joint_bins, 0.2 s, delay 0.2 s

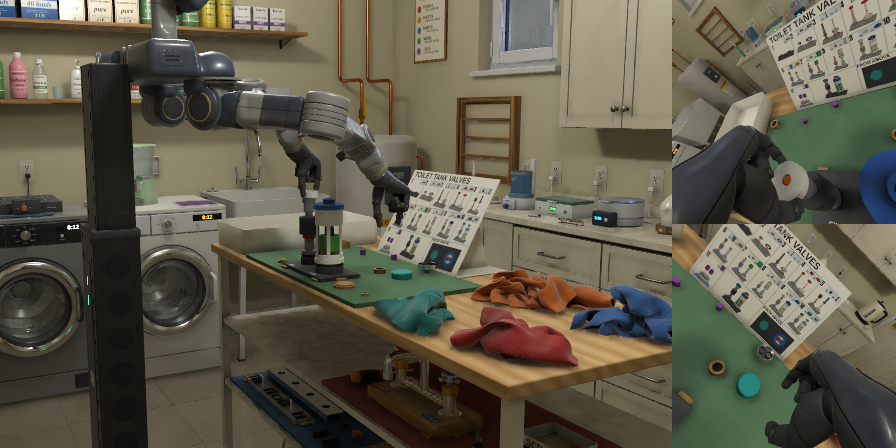R joints 57 85 -103 99 57 -49 46, 539 -225 175, 0 0 -100, 99 16 0, 28, tips 14 17 124, 15 77 125, 6 43 74, -10 40 66, -21 40 59. L joints 12 97 -100 105 63 -100 124, 443 43 233, 0 1 -100, -86 -52 0, 29, tips 15 -16 124, 15 -75 125, 6 -44 73, -10 -40 65, -21 -39 59. Torso joints 704. Base. Camera -468 -1840 451, 46 87 -15, 88 -47 0

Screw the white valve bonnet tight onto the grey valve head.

128 128 128 128 128 128 127 74 128 128 128 128 128 128 128 128 128 128 128 128 128 128 128 161 130 127 138 123 191 48 35 129 127 128 128 129 128 128 128 127 128 128 127 128 128 127 128 128 128 128
